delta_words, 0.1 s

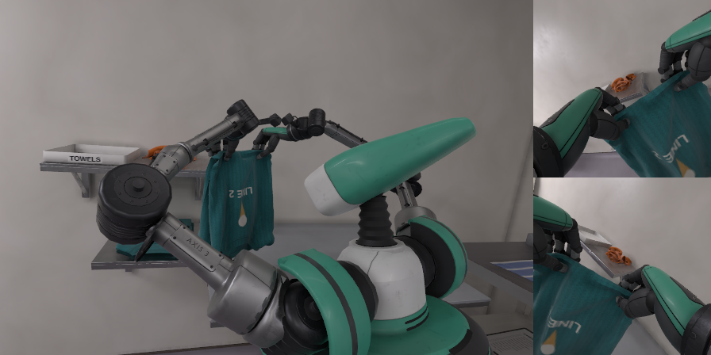R -16 111 942, -43 88 20, -63 -45 64, 2, tips 16 45 122, 23 61 126, 4 62 126, -13 59 121, -28 56 109. L -114 111 857, -12 87 48, 48 47 -74, 1, tips 19 -43 122, 23 -60 126, 3 -59 126, -13 -52 122, -28 -54 109. Base. Camera 1354, 2 19 98, 100 -9 0

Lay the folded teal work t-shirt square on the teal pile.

R left 1 away 1 close 2t504524487i497479492m500490496r500498499l500500500 L left 1 down 1 away 1 tipaway 0 close 1t501474486i497520491m501511495r500500500l500500500 B516563468
